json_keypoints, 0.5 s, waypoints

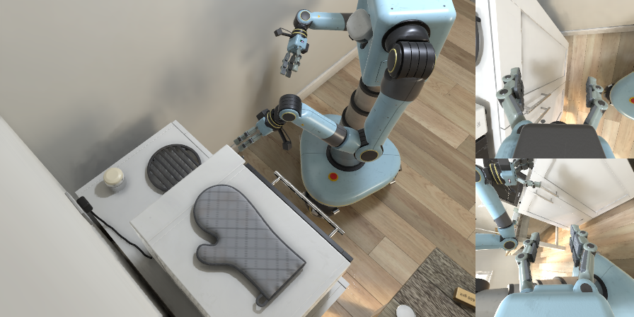R 321 -69 768, 23 93 -30, 45 -37 -81, 56. L 474 268 792, 52 -3 -85, -64 -67 -37, 104. Camera 473 1041 2005, 3 -50 -87, -100 -3 -1
{"right": {"points": [293.5, -180.1, 803.9, 303.5, -54.8, 799.1, 337.6, -82.9, 737.3]}, "left": {"points": [411.2, 270.9, 894.6, 434.4, 226.3, 769.3, 513.9, 309.1, 815.7]}}

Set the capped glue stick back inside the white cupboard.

{"done": true}
